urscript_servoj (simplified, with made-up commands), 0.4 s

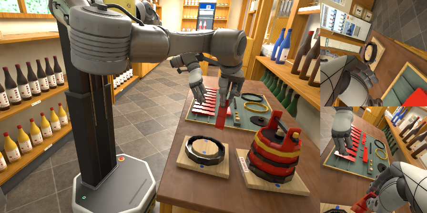R joints 64 51 -67 112 79 -54 -4, 606 -76 1001, 0 -5 -100, 26 96 -5, 5, tips 17 40 134, 26 61 135, 6 61 135, -11 47 60. L joints 23 53 -59 136 17 -54 -9, 490 127 917, 53 8 -84, -14 99 1, 33, tips 15 -27 133, 26 -77 135, 7 -75 135, -11 -44 71. Torso joints 802. Base. Camera 642 -735 1267, -36 83 -43, 91 42 4
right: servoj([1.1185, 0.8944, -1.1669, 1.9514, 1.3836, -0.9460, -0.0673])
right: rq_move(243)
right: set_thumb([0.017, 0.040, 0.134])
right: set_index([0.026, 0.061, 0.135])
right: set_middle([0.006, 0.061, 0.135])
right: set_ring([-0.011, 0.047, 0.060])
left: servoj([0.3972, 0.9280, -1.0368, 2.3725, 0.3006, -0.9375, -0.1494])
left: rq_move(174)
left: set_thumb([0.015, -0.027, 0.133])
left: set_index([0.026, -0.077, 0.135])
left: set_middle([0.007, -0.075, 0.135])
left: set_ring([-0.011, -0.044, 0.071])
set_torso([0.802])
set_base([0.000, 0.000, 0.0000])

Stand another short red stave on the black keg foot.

right: servoj([1.1245, 0.9256, -1.0852, 1.7218, 1.8917, -1.2020, -0.9727])
right: rq_move(255)
right: set_thumb([0.017, 0.055, 0.129])
right: set_index([0.024, 0.053, 0.132])
right: set_middle([0.006, 0.054, 0.131])
left: servoj([0.6216, 1.0914, -1.0756, 2.2456, 1.1074, -0.8218, -0.2688])
left: rq_move(164)
left: set_thumb([0.014, -0.024, 0.134])
left: set_index([0.026, -0.077, 0.136])
left: set_middle([0.007, -0.077, 0.136])
left: set_ring([-0.011, -0.044, 0.072])
set_base([0.000, 0.000, -0.0005])
